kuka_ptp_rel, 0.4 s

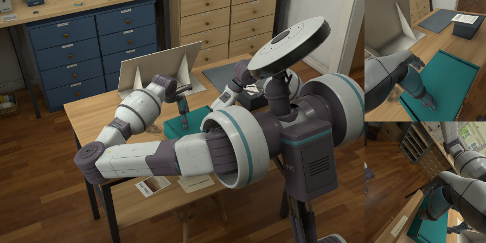R joints 68 41 -47 135 77 -80 -28, 471 -9 990, 21 5 -98, -21 98 0, 53, tips 21 22 153, 30 95 155, 6 95 155. L joints 83 46 -65 114 67 -71 41, 640 61 932, -30 -15 -94, -87 45 20, 119, tips 22 13 152, 30 -130 154, 6 -130 154. Torso joints 464. Base. Camera -710 718 2101, 71 -34 -62, -45 -89 -2

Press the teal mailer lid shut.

R: PTP_REL {A1 -0.30, A2 2.67, A3 1.95, A4 0.45, A5 2.69, A6 0.35, A7 -1.63}
R: GRIP(47.1)
R: SET_thumb({thumb_x 0.4, thumb_y 4.0, thumb_z 0.1})
R: SET_index({index_x 0.7, index_y -3.4, index_z -0.1})
R: SET_middle({middle_x 0.5, middle_y -3.6, middle_z 0.3})
L: PTP_REL {A1 0.91, A2 -0.22, A3 0.43, A4 -0.20, A5 0.45, A6 -0.73, A7 -0.30}
L: GRIP(115.3)
L: SET_thumb({thumb_x 0.1, thumb_y -1.6, thumb_z 0.6})
L: SET_index({index_x 0.1, index_y 6.1, index_z 0.8})
L: SET_middle({middle_x 0.0, middle_y 3.3, middle_z -0.3})
